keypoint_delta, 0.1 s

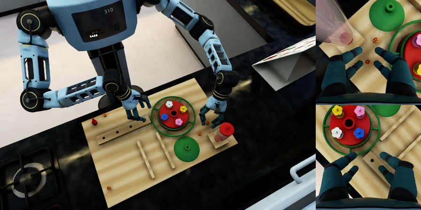R -59 783 366, 46 88 -15, -32 0 -95, 50, tips 19 -33 131, 19 33 131, -19 33 131, -19 -33 131. L 241 826 338, -18 85 -49, -94 -1 33, 26, tips 19 22 131, 19 -21 131, -19 -21 131, -19 21 131. Base. Camera 880, 1 89 46, 100 -1 0

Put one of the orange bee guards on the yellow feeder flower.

R452502471500501505497501496t500500500i500500500m500500501r500501500 L499501499498500502507499499t500500500i500499501m500499501r500501500 B500500500
